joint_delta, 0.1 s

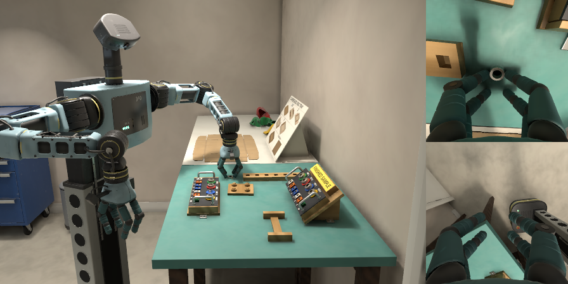R joints 102 93 -107 122 87 -86 -145, 364 -390 111, 0 0 -100, -99 11 0, 38, tips 18 -27 131, 19 27 131, -19 26 131, -19 -26 131. L joints 81 79 -104 122 -106 77 -104, 358 331 17, -5 9 -99, -87 -49 0, 23, tips 19 20 131, 19 -20 131, -19 -18 131, -19 18 131. Torso joints 720. Base. Camera 951 -1045 561, -42 87 -26, 90 43 -3

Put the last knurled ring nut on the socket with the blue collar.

R500500500500500500500501i500501500m500500500r500500500 L499500499501498500502494t500499500i500502500m500505500r500495500 B500500500
